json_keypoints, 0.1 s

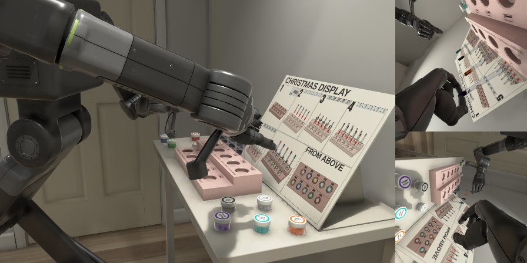R 533 -217 178, 71 50 -50, -58 82 0, 12, tips 15 28 124, 15 66 126, 6 44 74, -10 41 65, -22 39 59. L 463 117 181, 93 36 1, -36 93 -5, 0, tips 18 -36 106, 18 -56 108, 7 -45 63, -10 -43 56, -22 -41 51. Base. Camera 488 -840 367, -13 96 -26, 99 13 0
{"right": {"points": [447.8, -277.5, 237.5, 541.8, -230.3, 177.6, 523.5, -204.5, 177.6], "thumb": [14.9, 28.2, 124.3], "index": [15.2, 65.9, 125.5], "middle": [5.8, 43.8, 74.5], "ring": [-9.6, 40.5, 65.5], "little": [-21.6, 39.1, 59.1]}, "left": {"points": [351.2, 73.5, 179.7, 459.5, 126.0, 180.4, 466.7, 107.4, 181.4], "thumb": [18.1, -35.6, 106.1], "index": [18.5, -56.3, 108.0], "middle": [6.6, -44.6, 62.5], "ring": [-10.1, -43.0, 55.7], "little": [-21.7, -41.3, 51.0]}, "base": [0.0, 0.0, 0.000]}

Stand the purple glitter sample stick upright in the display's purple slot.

{"right": {"points": [447.9, -277.6, 237.6, 541.8, -230.5, 177.5, 523.6, -204.7, 177.6], "index": [15.0, 65.6, 125.4], "middle": [5.7, 44.0, 74.7], "ring": [-9.6, 40.5, 65.6], "little": [-21.5, 39.1, 59.1]}, "left": {"points": [352.2, 75.7, 178.0, 460.6, 128.2, 178.7, 467.7, 109.6, 179.7], "thumb": [18.9, -42.3, 103.1], "index": [19.9, -51.0, 105.2], "ring": [-10.2, -43.3, 55.4], "little": [-21.3, -41.3, 51.0]}, "base": [0.1, 0.0, 0.000]}
